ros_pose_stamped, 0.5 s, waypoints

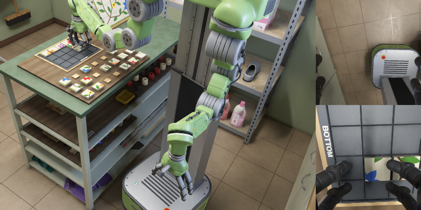R 71 -694 65, 0 -2 -100, 19 -98 2, 51, tips 18 -33 146, 18 34 146, -18 33 146, -18 -33 146. L 369 270 50, 0 0 -100, 0 -100 0, 126, tips 18 74 147, 18 -74 147, -18 -74 147, -18 74 147. Base. Camera 967 660 1034, -58 -48 -66, -69 72 8
right_pose: {position: {x: 0.0709, y: -0.6937, z: 0.0646}, orientation: {x: 0.995, y: 0.095, z: -0.003, w: 0.010}}
right_gripper: {position: 0.0512}
right_thumb: {thumb_x: 0.0184, thumb_y: -0.0335, thumb_z: 0.1464}
right_index: {index_x: 0.0184, index_y: 0.0337, index_z: 0.1464}
right_middle: {middle_x: -0.0184, middle_y: 0.0335, middle_z: 0.1464}
right_ring: {ring_x: -0.0184, ring_y: -0.0335, ring_z: 0.1464}
left_pose: {position: {x: 0.3694, y: 0.2701, z: 0.0504}, orientation: {x: -1.000, y: 0.000, z: 0.001, w: 0.001}}
left_gripper: {position: 0.1261}
left_thumb: {thumb_x: 0.0184, thumb_y: 0.0740, thumb_z: 0.1466}
left_index: {index_x: 0.0184, index_y: -0.0741, index_z: 0.1465}
left_middle: {middle_x: -0.0184, middle_y: -0.0741, middle_z: 0.1465}
left_ring: {ring_x: -0.0184, ring_y: 0.0741, ring_z: 0.1465}
base: {forward: 0.0000, left: 0.0000, turn_left: 0.000}

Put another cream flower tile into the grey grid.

right_pose: {position: {x: 0.1612, y: -0.5303, z: 0.0609}, orientation: {x: 0.995, y: 0.095, z: -0.003, w: 0.004}}
right_gripper: {position: 0.0509}
right_thumb: {thumb_x: 0.0184, thumb_y: -0.0338, thumb_z: 0.1464}
right_index: {index_x: 0.0184, index_y: 0.0340, index_z: 0.1464}
right_middle: {middle_x: -0.0184, middle_y: 0.0337, middle_z: 0.1465}
right_ring: {ring_x: -0.0184, ring_y: -0.0341, ring_z: 0.1465}
left_pose: {position: {x: 0.3698, y: 0.2714, z: 0.0499}, orientation: {x: -1.000, y: 0.000, z: 0.000, w: 0.000}}
base: {forward: 0.0001, left: 0.0000, turn_left: 0.001}
